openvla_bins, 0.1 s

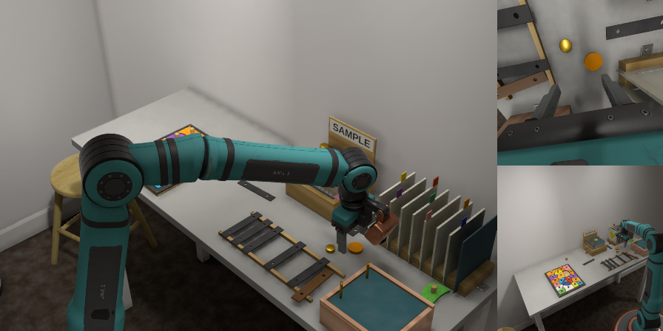R 259 183 1689, 8 78 63, 71 -49 51, 73. Base. Camera 1212, -4 -81 -58

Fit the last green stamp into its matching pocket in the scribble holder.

145 136 116 128 129 129 169 128 128 128
